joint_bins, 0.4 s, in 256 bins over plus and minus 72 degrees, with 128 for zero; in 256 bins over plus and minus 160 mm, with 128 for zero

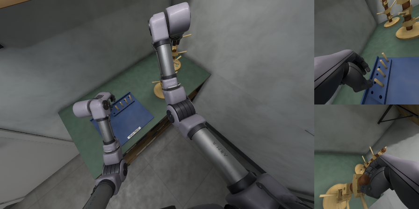R joints 65 -15 68 -22 -98 17, 702 -175 378, 2 0 -100, 96 -27 1, 24, tips 14 26 124, 22 66 126, 5 64 124, -12 42 56, -28 41 50. L joints 23 -6 104 5 -86 -13, 585 207 145, 8 -4 -100, -96 25 -9, 23, tips 15 -28 125, 22 -65 125, 5 -66 125, -11 -40 66, -27 -37 59. Torso joints 510. Base. Camera 222 -13 753, 43 -9 -90, -21 -98 0

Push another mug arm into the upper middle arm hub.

128 128 128 128 128 128 24 128 128 128 128 128 128 128 128 128 128 128 128 128 128 128 128 128 128 127 128 128 60 128 128 128 128 128 128 128 128 128 128 128 128 128 128 128 128 128 128 128
